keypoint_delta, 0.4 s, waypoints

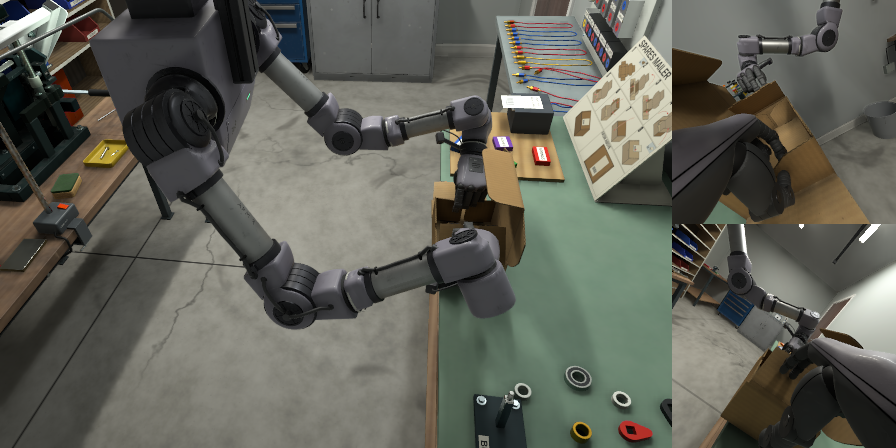R 213 716 669, 6 89 45, 12 -46 88, 75, tips 15 1 125, 24 90 126, 5 92 125, -11 40 66, -27 37 60. L 254 780 891, -16 96 -24, 9 25 96, 0, tips 15 -36 108, 21 -50 109, 5 -45 63, -12 -43 56, -28 -40 50. Base. Camera 1660, -4 67 74, 100 5 0

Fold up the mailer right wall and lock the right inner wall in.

R500501510500503489501503499t500500500i500503499m500500500r500500500l500500500 L498505501500499500499499500t500494498i499508495m500500500r500500500l500500500
